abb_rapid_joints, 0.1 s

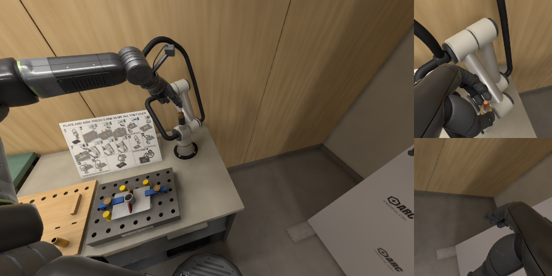R joints 43 104 -22 124 88 -73 40, 348 -421 435, 0 0 -100, 99 -17 0, 96, tips 15 -12 123, 21 106 124, 4 106 125, -13 107 122, -28 104 102. L joints 119 54 -115 100 80 -56 97, 558 235 396, 15 -50 -85, -82 -54 17, 17, tips 15 -31 124, 24 -63 125, 7 -63 125, -10 -41 66, -21 -39 59. Torso joints 374. Base. Head 12 44. Camera 71 17 710, 70 15 -70, 21 -98 0
T_ROB_R: MoveAbsJ [43.0,104.1,-21.8,124.1,88.2,-72.7,39.6], vmax, fine, tool0;
T_ROB_R: g_MoveTo 96.0;
T_ROB_R: Set_thumb [15.0,-12.0,123.1];
T_ROB_R: Set_index [21.1,105.6,124.2];
T_ROB_R: Set_middle [4.0,106.3,125.3];
T_ROB_R: Set_ring [-12.5,106.7,121.6];
T_ROB_R: Set_little [-28.1,104.4,102.2];
T_ROB_L: MoveAbsJ [118.9,53.5,-115.0,100.2,80.4,-56.1,97.2], vmax, fine, tool0;
T_ROB_L: g_MoveTo 16.6;
T_ROB_L: Set_thumb [15.3,-31.3,124.3];
T_ROB_L: Set_index [23.6,-62.8,125.4];
T_ROB_L: Set_middle [6.7,-63.1,125.1];
T_ROB_L: Set_ring [-9.7,-40.6,65.8];
T_ROB_L: Set_little [-21.1,-38.9,59.4];
Set_torso [374.2];
Set_base [0.0,0.0,0.0];
Set_head [12.0,44.0];

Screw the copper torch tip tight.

T_ROB_R: MoveAbsJ [43.0,104.1,-21.8,124.0,88.2,-72.7,39.6], vmax, fine, tool0;
T_ROB_R: Set_thumb [14.9,-12.0,123.1];
T_ROB_L: MoveAbsJ [117.0,48.1,-111.7,103.5,69.9,-72.5,128.0], vmax, fine, tool0;
T_ROB_L: g_MoveTo 16.2;
T_ROB_L: Set_thumb [15.5,-31.8,124.3];
T_ROB_L: Set_ring [-9.7,-40.6,65.4];
T_ROB_L: Set_little [-21.0,-39.5,58.8];
